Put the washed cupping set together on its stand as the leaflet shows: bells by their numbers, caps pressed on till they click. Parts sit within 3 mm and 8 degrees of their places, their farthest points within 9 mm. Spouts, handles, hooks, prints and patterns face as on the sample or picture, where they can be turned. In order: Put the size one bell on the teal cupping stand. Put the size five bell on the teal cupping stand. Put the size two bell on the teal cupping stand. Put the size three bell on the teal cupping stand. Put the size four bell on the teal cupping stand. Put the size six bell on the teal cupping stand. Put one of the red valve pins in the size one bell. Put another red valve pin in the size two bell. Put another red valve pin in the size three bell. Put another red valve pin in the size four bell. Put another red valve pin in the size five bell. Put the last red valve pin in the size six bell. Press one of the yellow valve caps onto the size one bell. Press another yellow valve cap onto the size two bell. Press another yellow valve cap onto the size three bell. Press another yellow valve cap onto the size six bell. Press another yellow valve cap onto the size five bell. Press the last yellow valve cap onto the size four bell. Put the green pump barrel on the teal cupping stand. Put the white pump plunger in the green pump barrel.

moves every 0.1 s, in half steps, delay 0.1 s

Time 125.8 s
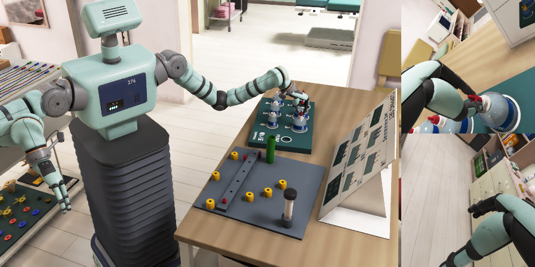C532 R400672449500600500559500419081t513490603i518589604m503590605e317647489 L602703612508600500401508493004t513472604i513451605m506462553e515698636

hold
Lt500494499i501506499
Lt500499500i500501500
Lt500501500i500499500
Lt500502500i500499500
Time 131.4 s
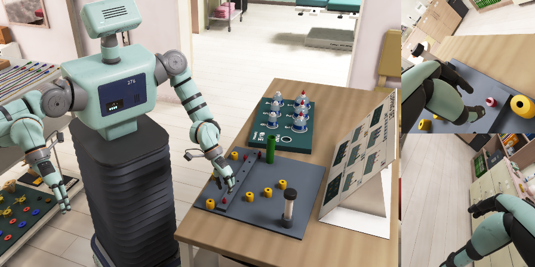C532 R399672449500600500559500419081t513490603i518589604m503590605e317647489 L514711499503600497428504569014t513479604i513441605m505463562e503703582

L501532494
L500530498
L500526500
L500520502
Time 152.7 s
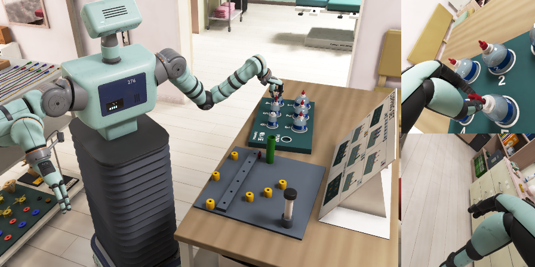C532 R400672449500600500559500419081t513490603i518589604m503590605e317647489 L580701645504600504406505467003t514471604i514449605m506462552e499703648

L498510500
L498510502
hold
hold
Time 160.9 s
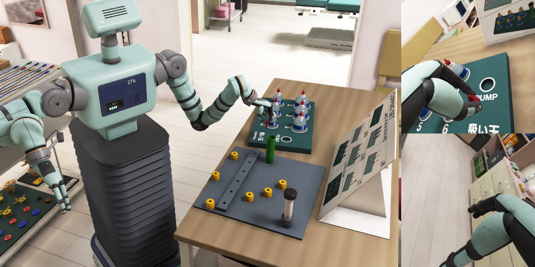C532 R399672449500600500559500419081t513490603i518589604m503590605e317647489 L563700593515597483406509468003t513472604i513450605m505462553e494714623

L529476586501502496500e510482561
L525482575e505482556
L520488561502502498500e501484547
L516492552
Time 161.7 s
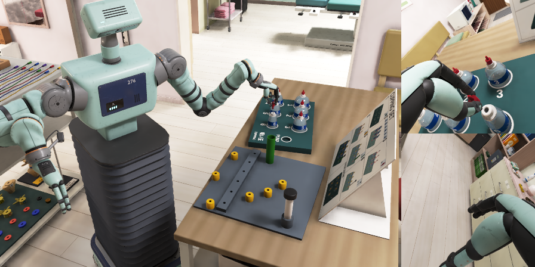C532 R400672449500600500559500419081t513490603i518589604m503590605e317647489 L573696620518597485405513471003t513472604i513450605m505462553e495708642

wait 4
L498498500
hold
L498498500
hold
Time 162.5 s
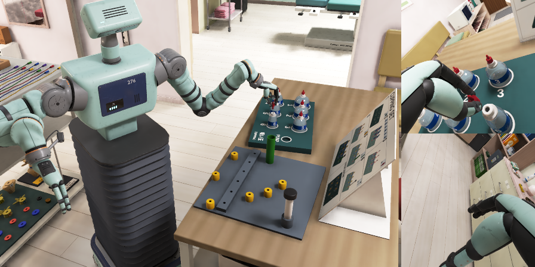C532 R400672449500600500559500419081t513490603i518589604m503590605e317647489 L573696620518597485405513470003t513472604i513450605m505462553e495708642

hold
L502506500498500502500
L504512499497500505500
L504514499497500505500
L502512500
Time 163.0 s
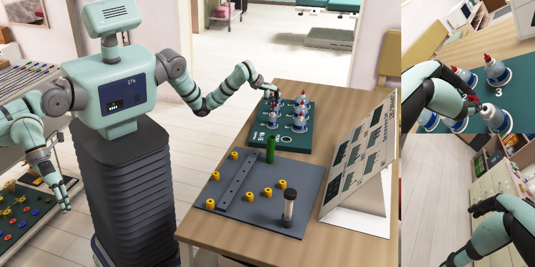C532 R399672449500600500559500419081t513490603i518589604m503590605e317647489 L573698620516597484405511470003t513472604i513450605m505462553e495709642

L500512500
L498510502
L498504502
L500500502500500502500
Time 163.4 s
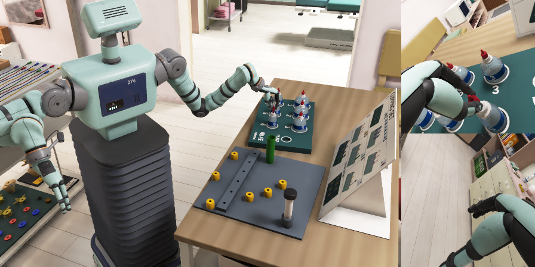C532 R400672449500600500559500419081t513490603i518589604m503590605e317647489 L573701619515597483405509470003t513472604i513450605m505462553e493709642

hold
hold
L498502502
L498508502
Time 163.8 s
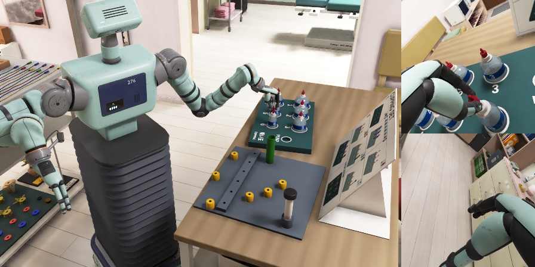C532 R400672449500600500559500419081t513490603i518589604m503590605e317647489 L573701619514598483405509470003t513472604i513450605m505462553e494709642

L498510502
L498510500
hold
hold
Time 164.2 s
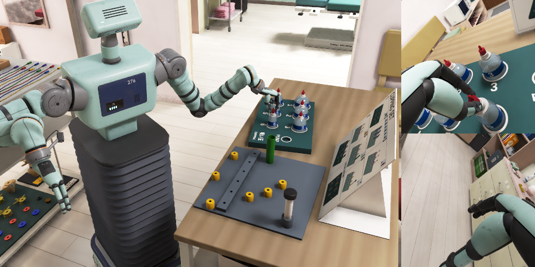C532 R399672449500600500559500419081t513490603i518589604m503590605e317647489 L573703620514598483405509470003t513472604i513450605m505462553e492710642

hold
Lt501495499i501505498
Lt499500500i500501500
Lt500501500i500499500
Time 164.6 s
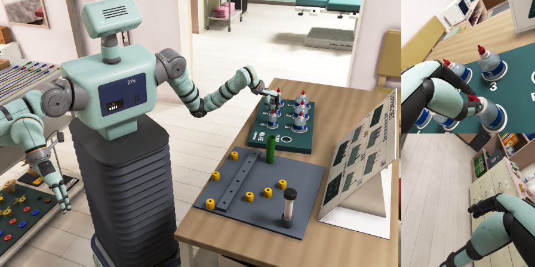C532 R400672449500600500559500419081t513490603i518589604m503590605e317647489 L573704619514598483405509470004t513472604i513450605m505462553e492710642

Lt500501500i500498500
Lt501502500i500498500
Lt500503500i499497500
Lt500505500i500495500m500501503
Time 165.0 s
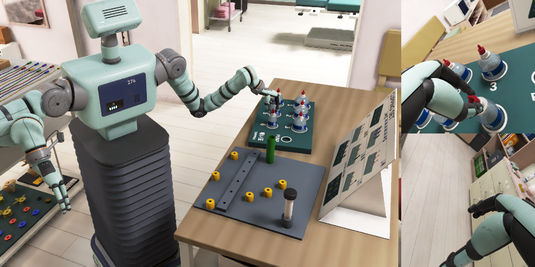C532 R400672449500600500559500419081t513490603i518589604m503590605e317647489 L573704619514598483405509470007t513474604i513447605m505462553e492710642

hold
Li500497500m500501506
hold
L498490502
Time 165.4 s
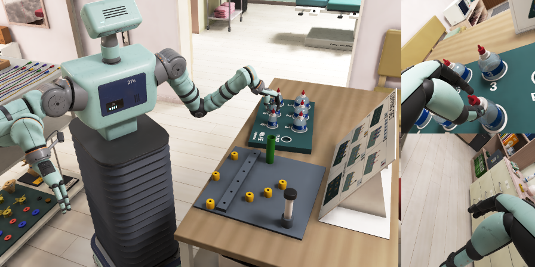C532 R400672449500600500559500419081t513490603i518589604m503590605e317647489 L573704619514598483405509470013t513479604i513443605m506464558e492710642

L498476502m500500502
L500470500503500504500m500500502
L500474500510500508500
L502478500515500513500m500500502
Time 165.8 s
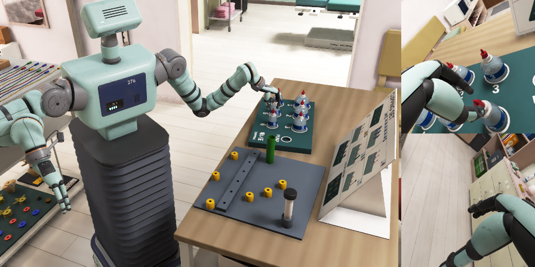C532 R399672449500600500559500419081t513490603i518589604m503590605e317647489 L573699619512598485405507470013t513479604i513442606m506464561e495709641

L502484500517500515500
L502486500517498513500
L500488500513498512500
L500490500508500509500
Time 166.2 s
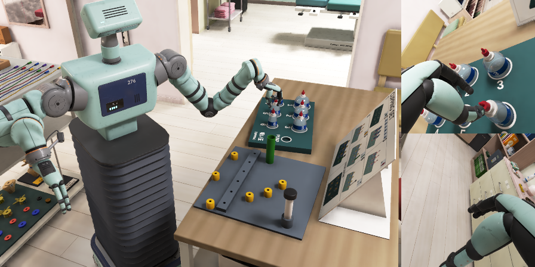C532 R400672449500600500559500419081t513490603i518589604m503590605e317647489 L574696619503600497405502470013t513479604i513442606m506464562e503707636

hold
hold
hold
Lt500501500i500498500m500500501
Lt500508501i500491501m499499508
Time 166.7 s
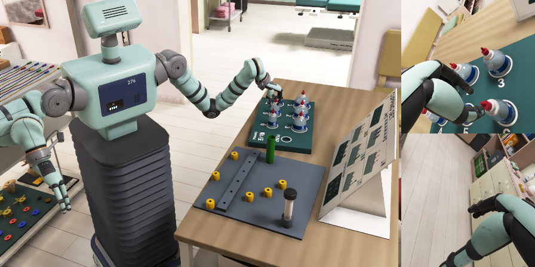C532 R400672449500600500559500419081t513490603i518589604m503590605e317647489 L574696619500600500404500470013t513479604i513442606m506464562e506706633

Lt500519502i502481502m498488529
Lt500524500i505475499m498467539
Lt500523497i505480497m499451531
Li505488497m502464514
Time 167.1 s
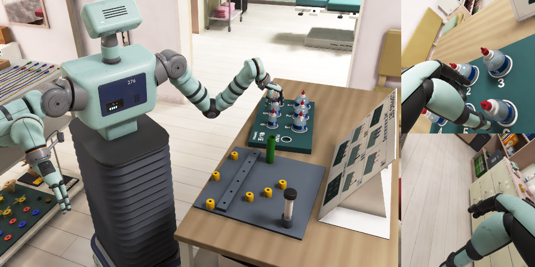C532 R400672449500600500559500419081t513490603i518589604m503590605e317647489 L574696619500600500404500470055t512499606i516420607m503444599e506706633

Lm502479501
Lm501489499
hold
hold
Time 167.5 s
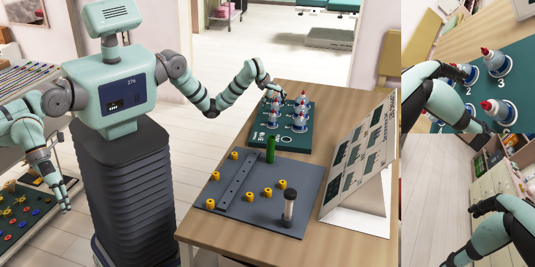C532 R400672449500600500559500419081t513490603i518589604m503590605e317647489 L574696619500600500404500470081t512510603i520411604m505412605e506706633

hold
L497482495
L497470484500502500500t500492502i500503501m500504501e522496465
L497468462502506500500t500486501i500508501m500510500e524498438
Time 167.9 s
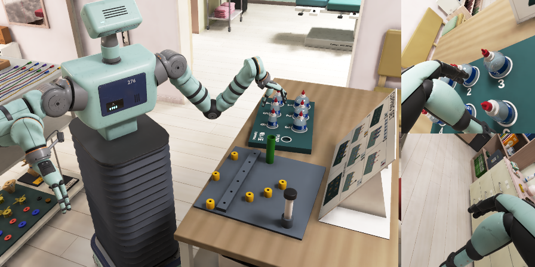C532 R400672449500600500559500419081t513490603i518589604m503590605e317647489 L573694618500600499404500471081t512510603i520411604m505410605e507706631

L496472438502508498500t500484501i500511501m500513500e518506364
L494482416500514500500t500488500i501512500m500512500e505504340
L491490402500520502500t500489500i501511500m500512500e493496373
L490494400500522500500t500494500i500511500m500512500e484494409
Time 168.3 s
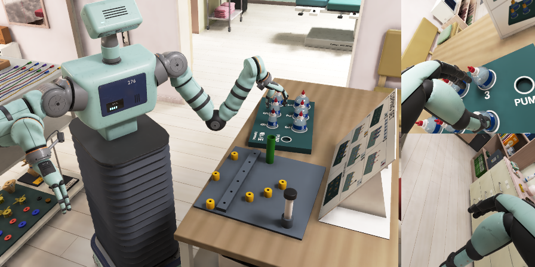C532 R400672449500600500559500419081t513490603i518589604m503590605e317647489 L572689603500600500402500479056t512493604i520424605m505425605e510706607

L491498402500520500500t500496500i500501500m500501500e480494429
L493502402500520500500t501492500i500501500m500501500e484494450
L494502399498522500500t500498500i500504500m500503500e490496469
L494502397498522500500t500499500i500503500m500503500
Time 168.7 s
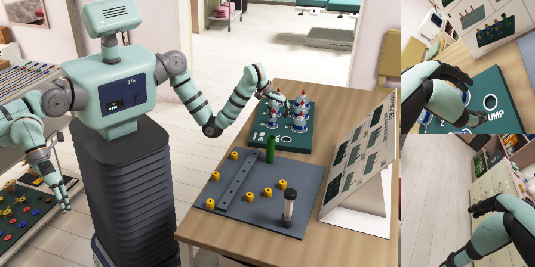C532 R399672449500600500559500419081t513490603i518589604m503590605e317647489 L570690581500600501400500495042t513485605i520430606m505431605e506705591

L492502400498522500500t500502500i500501500
L493504402498522500500i500502500m501502500
L492502400498520500500
L492504400498520500500m500501500e512488487
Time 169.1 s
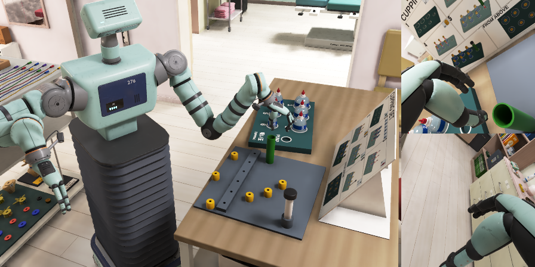C532 R399672449500600500559500419081t513490603i518589604m503590605e317647489 L569690558500600501401500511040t513486605i520433606m505434605e505703585

L493506402498522498500
L495514403498522500500
L495524405498522500500
L494542418498520500500
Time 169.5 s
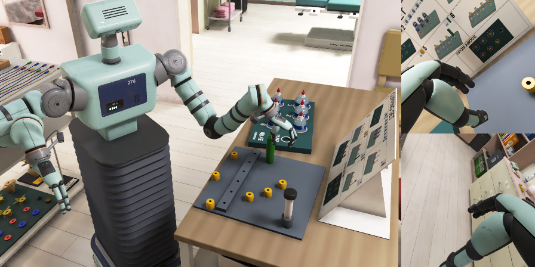C532 R399672449500600500559500419081t513490603i518589604m503590605e317647489 L567693535500600501404500527039t513486605i520435606m505435605e508700581

L495558432496520501500
L497564454496516501500
L499562476498510500500e508508531
L500548492498506500500
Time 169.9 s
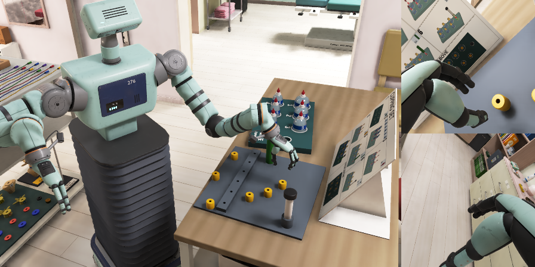C532 R399672449500600500559500419081t513490603i518589604m503590605e317647489 L566705521500600501408500539039t513486605i520435606m505435605e510700583

L500534500
L501518504498502500500
hold
hold
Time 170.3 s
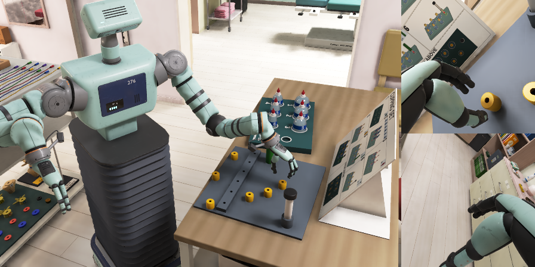C532 R399672449500600500559500419081t513490603i518589604m503590605e317647489 L566712521500600500409500541039t513486605i520435606m505435605e510701588

hold
hold
hold
L501496504
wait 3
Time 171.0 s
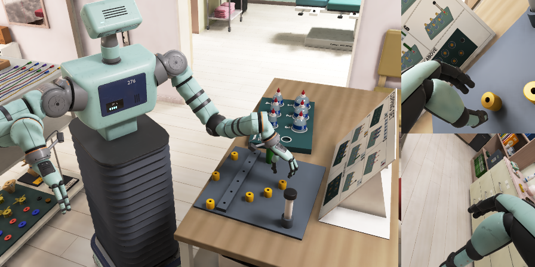C532 R399672449500600500559500419081t513490603i518589604m503590605e317647489 L566712521500600500409500541039t513486605i520435606m505435605e510701588

L502514498
L503528493
L503534493
L501532496
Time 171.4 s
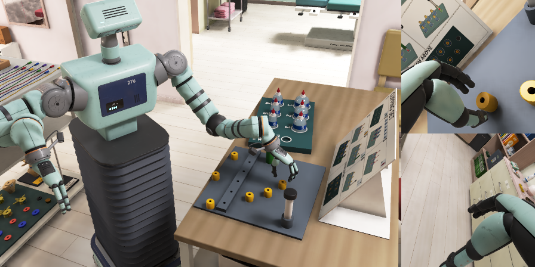C532 R399672449500600500559500419081t513490603i518589604m503590605e317647489 L566716520500600500409500541039t513486605i520435606m505435605e510701588

L500528498
L500520502
L501510504
L498502502
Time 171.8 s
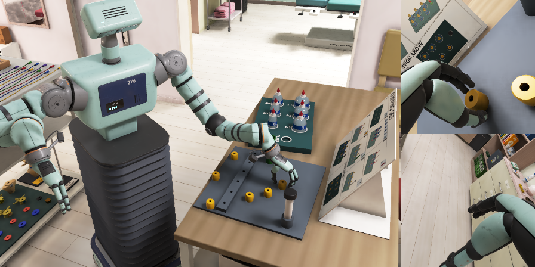C532 R399672449500600500559500419081t513490603i518589604m503590605e317647489 L567722519500600500409500541039t513486605i520435606m505435605e510702590

hold
Lt500498500i500503500m500503500
L500496502t500495500i500506500m500505500
Lm500505500
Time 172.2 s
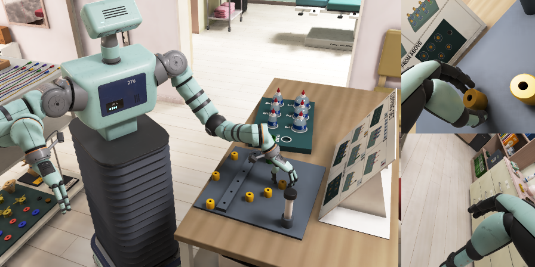C532 R399672449500600500559500419081t513490603i518589604m503590605e317647489 L566723519500600500409500541037t513486605i520436606m505436605e510702590

Lt500496500i500506500m500505500
Lt500496500i500506500m500505500
Lt500496500i500506500m500505500
Lt500496500i500506500m500505500
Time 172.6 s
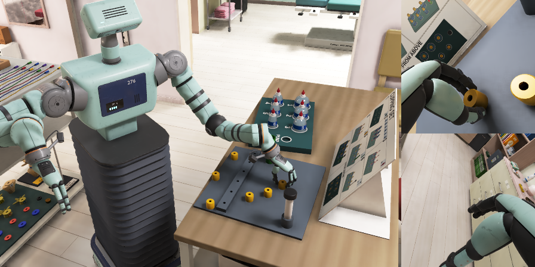C532 R399672449500600500559500419081t513490603i518589604m503590605e317647489 L567722519500600500409500541025t513481605i520444606m505443605e510702590

Lt499500500i500501500m500505500
Lt500495499i499503499m500501499
Lt501489497i499505498m500502498
Lt501484496i499507498m500504498
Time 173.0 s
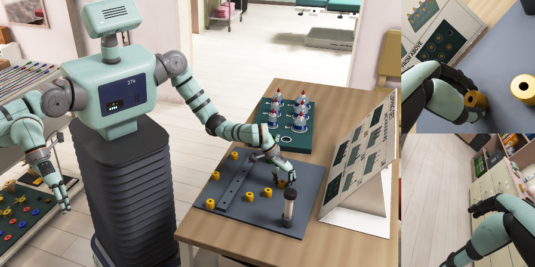C532 R399672449500600500559500419081t513490603i518589604m503590605e317647489 L567722519500600500409500541023t513480605i520446606m505445605e510702590

Lm500506498
Li499508498m500507498
Lt502487497
hold
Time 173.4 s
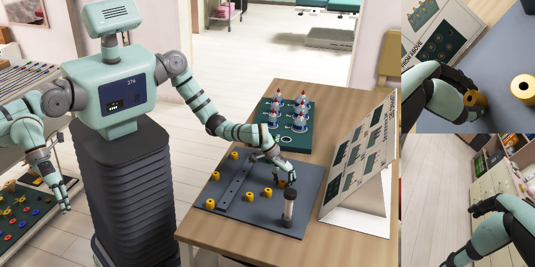C532 R399672449500600500559500419081t513490603i518589604m503590605e317647489 L567722519500600500409500541021t512479604i520446606m505445605e510702590

hold
L501478504
L502454508500498500500
L504436522500496500500
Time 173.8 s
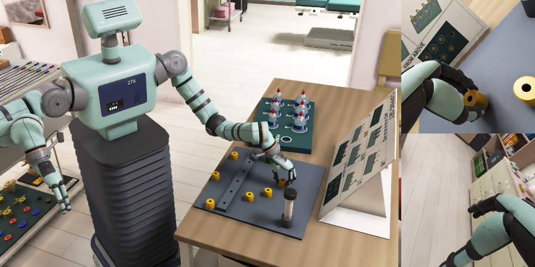C532 R399672449500600500559500419081t513490603i518589604m503590605e317647489 L567719519500600500409500541021t513479604i520446606m505445605e510702590

L510424539500492500500
L519428564500488500500e511494504
L527440586500484500500
L532456600500484500500
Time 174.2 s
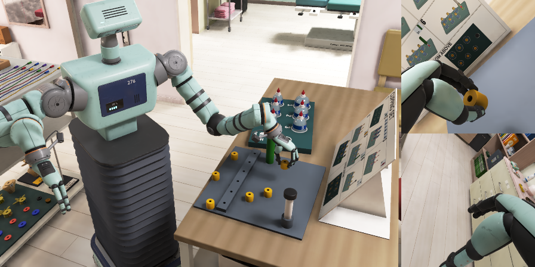C532 R399672449500600500559500419081t513490603i518589604m503590605e317647489 L570705530500600500406501535021t513479604i520446606m505445605e511701589

L533470604500482500500
L534480608500482500500
L534482610500482500500e510504541
L532484608502482502500e512502542
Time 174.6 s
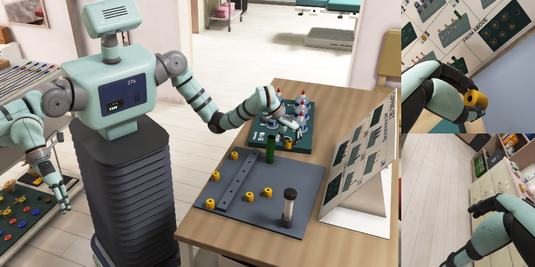C532 R399672449500600500559500419081t513490603i518589604m503590605e317647489 L577699552500600499403501523021t513479604i520446606m505445605e512702595

L532486608502482502500
L534484608500482500500
L534484608500482500500
L532484608502482500500
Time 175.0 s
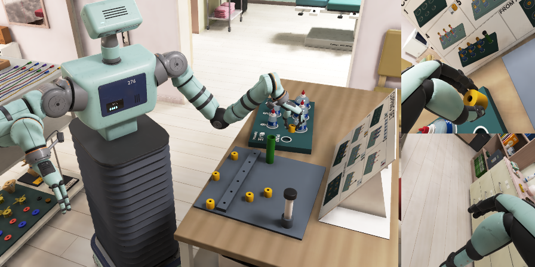C532 R400672449500600500559500419081t513490603i518589604m503590605e317647489 L585696575500600498400500509021t513479604i520446606m505445605e515702604

L531486606502482500500
L531484606500482500500e516486552
L531484606500482500500
L531484606500482498500
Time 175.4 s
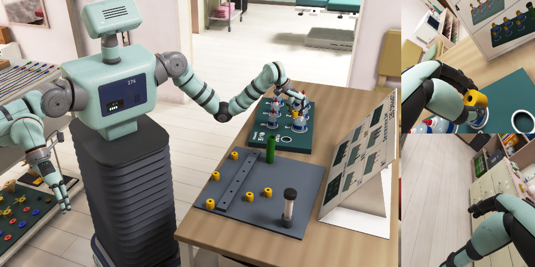C532 R400672449500600500559500419081t513490603i518589604m503590605e317647489 L592693598500600498400500496021t513479604i520446606m505445605e518700614

L531484606502482498500
L531484606502482500500
L531484606500482500500
L531484606500482498500
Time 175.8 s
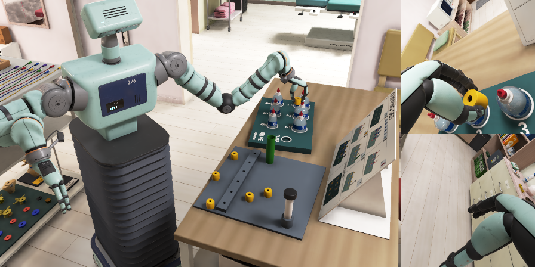C532 R400672449500600500559500419081t513490603i518589604m503590605e317647489 L600690621500600498402500482021t513479604i520446606m505445605e522696625

L531484606502484498500
L531486606502484500500
L530488602500482500500
L526494593500484498500
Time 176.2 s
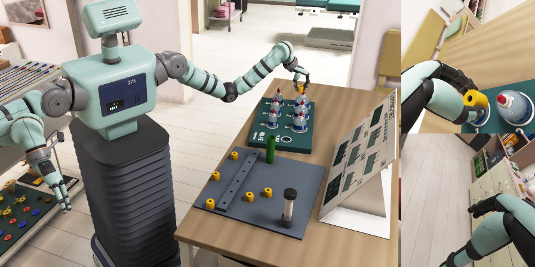C532 R400672449500600500559500419081t513490603i518589604m503590605e317647489 L607688644500600498405499470021t513479604i520446606m505445605e525688636

L523500583502488498500
L519508568502492500500
L514516552502494500500
L508522531
